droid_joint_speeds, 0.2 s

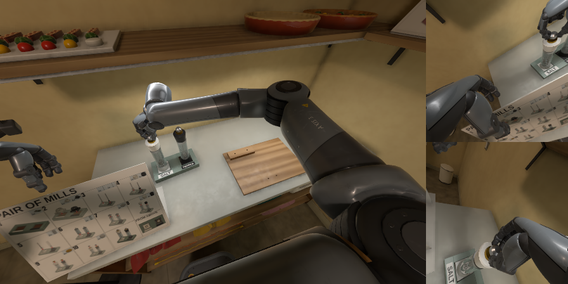R joints 86 34 -82 92 70 -49 35, 607 116 264, 1 -1 -100, 66 75 0, 18, tips 16 28 123, 25 64 125, 6 63 124, -13 40 60. L joints 58 115 -56 114 -79 71 -145, 433 355 337, -34 -9 -94, -90 -26 35, 59, tips 17 -9 124, 27 -85 125, 6 -85 125, -16 -85 121. Torso joints 778. Base. Head -16 47. Camera 127 -22 683, 66 -19 -73, -28 -96 0

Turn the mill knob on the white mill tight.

[0.02, -0.21, -0.11, 0.16, -1.06, -0.94, 2.35, 0.97, 0.000, 0.000, 0.000, 0.000, 0.000, 0.000, 0.000, 0.000, 0.000, 0.000, 0.003, -0.005, 0.00, 0.01, 0.00, 0.01, 0.00, 0.00, 0.01, 0.38, 0.000, 0.000, 0.000, 0.000, 0.000, 0.000, 0.000, 0.000, 0.000, 0.000, 0.000, 0.000, 0.000, 0.000, 0.000, 0.00, 0.00, 0.00]
